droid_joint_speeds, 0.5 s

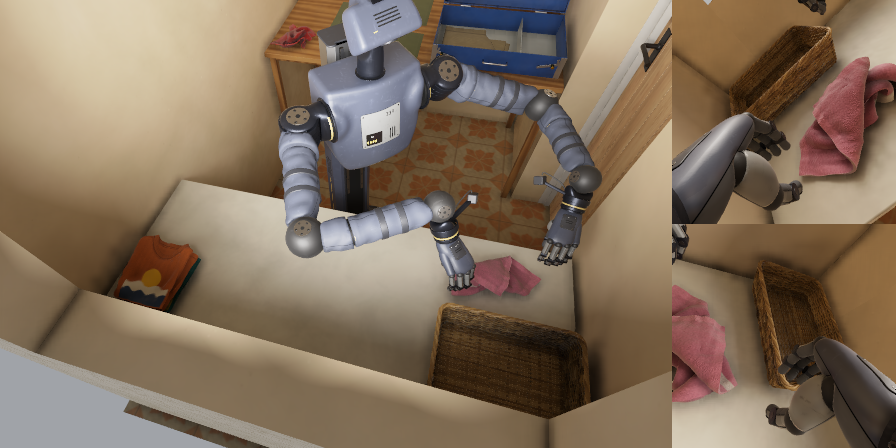R joints 85 24 -84 103 57 -84 70, 540 -17 175, -10 -3 -99, 98 15 -10, 42, tips 15 19 124, 21 75 125, 4 76 125, -13 76 121, -28 79 109. L joints 56 59 -57 90 93 -56 -30, 583 275 114, 6 -8 -100, -63 77 -10, 42, tips 15 -18 124, 21 -75 125, 4 -76 125, -13 -75 122, -27 -78 110. Torso joints 658. Base. Camera 861 -452 1110, -53 20 -82, 43 90 -6

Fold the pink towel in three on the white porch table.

[-0.06, -0.47, -0.04, -0.64, 0.05, 0.23, -0.37, 0.56, 0.000, 0.000, 0.000, 0.000, 0.000, 0.000, 0.000, 0.000, 0.000, 0.000, 0.000, 0.000, 0.000, 0.000, 0.000, 0.00, -0.15, -0.04, -0.17, -0.03, -0.02, -0.14, 0.56, 0.000, 0.000, 0.000, 0.000, 0.000, 0.000, 0.000, 0.000, 0.000, 0.000, 0.000, 0.000, 0.000, 0.000, 0.000, -0.003, 0.000, 0.000, 0.000]
